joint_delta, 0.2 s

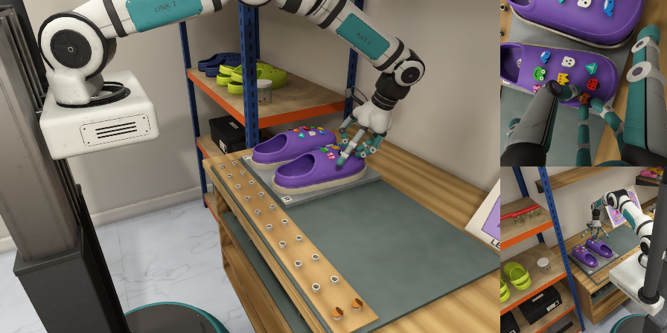R joints 15 68 57 16 72 18, 683 -97 104, -20 33 -92, 72 -59 -36, 25, tips 0 -21 146, 107 -35 134, 12 17 146, -12 17 147, -112 -36 130. Torso joints 824. Base. Camera 84 -767 541, 34 80 -49, 91 -41 -5

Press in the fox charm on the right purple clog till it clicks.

R500499500500501500499t500500500i504499497m500500500r500500500l499500499 B500500500
